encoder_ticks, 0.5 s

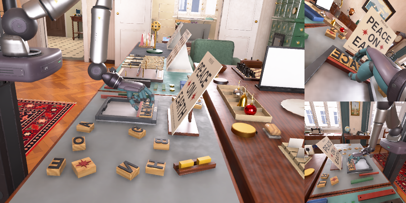R joints -26 60 -14 127 12 -64 15, 513 70 37, 42 0 -91, 91 -1 42, 48, tips 15 15 124, 24 78 125, 7 78 125, -10 40 66, -21 39 59. Torso joints 728. Base. Camera 579 -901 434, -3 93 -36, 100 5 5
1749,2729,1890,3489,2186,1320,2218,48,15,15,124,24,78,125,7,78,125,-10,40,66,-21,39,59,728,0,0,2048

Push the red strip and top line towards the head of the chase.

1748,2729,1891,3494,2188,1314,2218,46,16,17,125,24,78,125,7,78,125,-10,40,65,-21,39,59,728,0,0,2048
